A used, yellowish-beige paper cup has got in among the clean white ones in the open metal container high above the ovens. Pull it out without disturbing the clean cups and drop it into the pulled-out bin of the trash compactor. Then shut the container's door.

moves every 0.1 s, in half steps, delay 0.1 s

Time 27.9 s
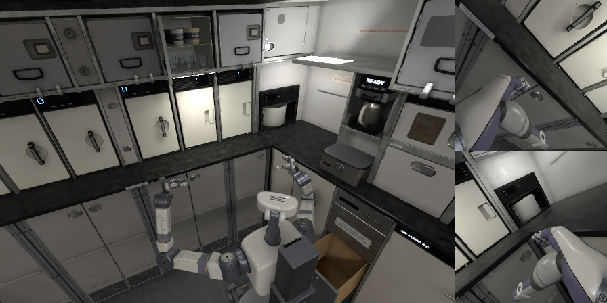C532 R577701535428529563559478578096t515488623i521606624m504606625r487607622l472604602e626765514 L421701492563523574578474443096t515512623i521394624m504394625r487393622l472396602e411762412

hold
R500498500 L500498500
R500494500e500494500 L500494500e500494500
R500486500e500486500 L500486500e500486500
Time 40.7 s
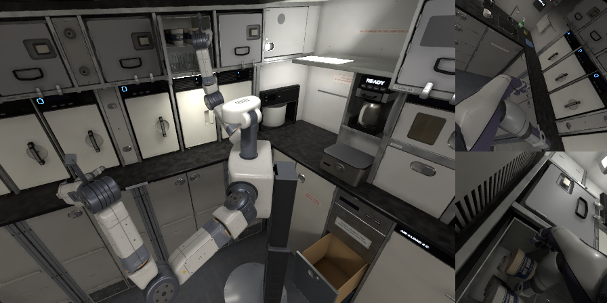C532 R457511595440490580580500560084t515497624i521596625m504596626r488597622l472597606e475598552 L382601381470523593590474535096t515512623i521394624m504394625r487393622l472396602e444662330

R475504552
R476502546
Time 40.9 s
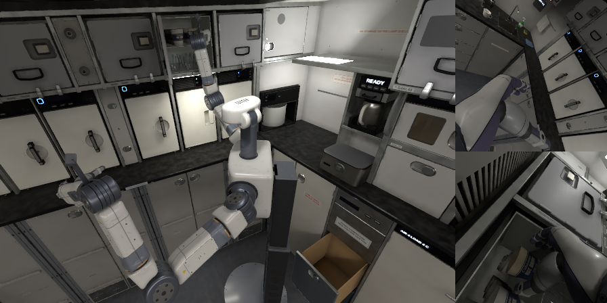C532 R454511601440490580580500560084t515497624i521596625m504596626r488597622l472597606e476599552 L382601381470523593590474535096t515512623i521394624m504394625r487393622l472396602e444662330

R478500545
R478500545
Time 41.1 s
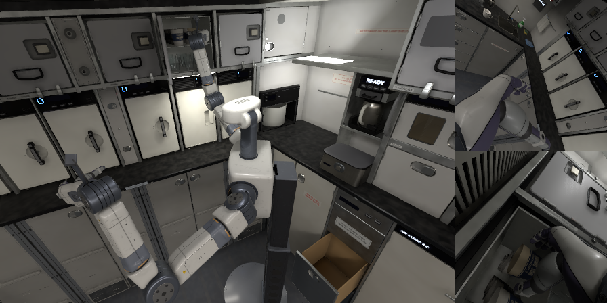C532 R452512605440489580580500560084t515497624i521596625m504596626r488597622l472597606e476599553 L382601381470523593590474535096t515512623i521394624m504394625r487393622l472396602e444662330

R480500542
R485500534
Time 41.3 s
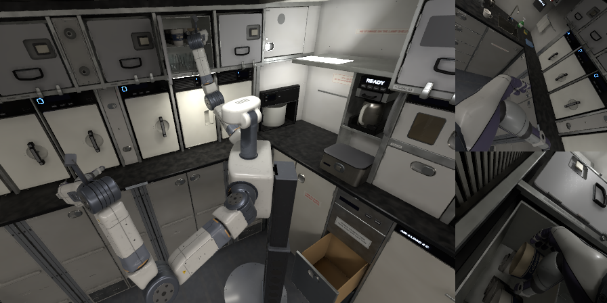C532 R450512610440489580580500560084t515497624i521596625m504596626r488597622l472597606e476598552 L382601381470523593590474535096t515512623i521394624m504394625r487393622l472396602e444662330

R491498521
hold
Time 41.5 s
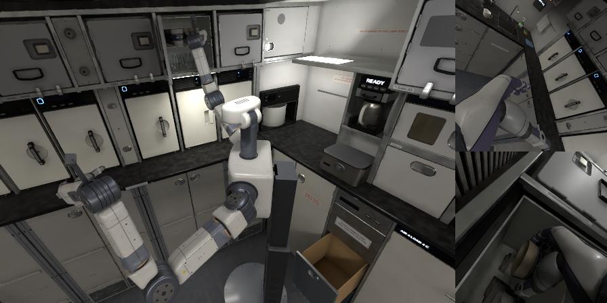C532 R448512614440489580580500560084t515497624i521596625m504596626r488597622l472597606e476598552 L382601381470523593590474535096t515512623i521394624m504394625r487393622l472396602e444662330

hold
hold
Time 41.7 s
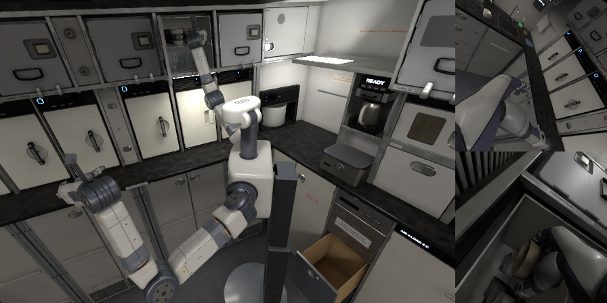C532 R448511614440489580580500560084t515497624i521596625m504596626r488597622l472597606e476597552 L382601381470523593590474535096t515512623i521394624m504394625r487393622l472396602e444662330

hold
R500502500t500506500i500494500m500495500r500495500l500498501
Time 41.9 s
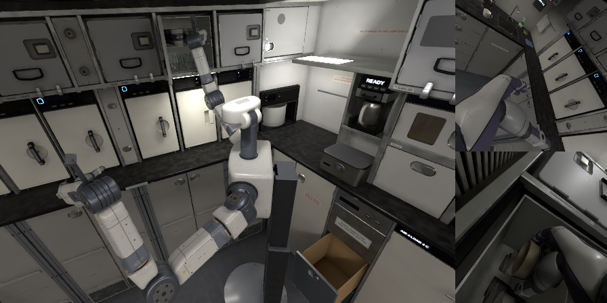C532 R448511614440489580580500560084t515497624i521596625m504596626r488597622l472597606e476597552 L382601381470523593590474535096t515512623i521394624m504394625r487393622l472396602e444662330

hold
Rt500506500i500494500m500495500r500495500l501497501
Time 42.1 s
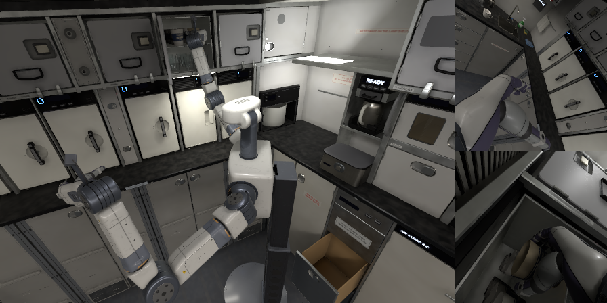C532 R448511614440489580580500560077t515501624i521593625m504593626r488594622l472596606e476597552 L382601381470523593590474535096t515512623i521394624m504394625r487393622l472396602e444662330

Rt500505500i500494500m500495500r500495500l501496502
Rt500505500i500494500m500495500r500495500
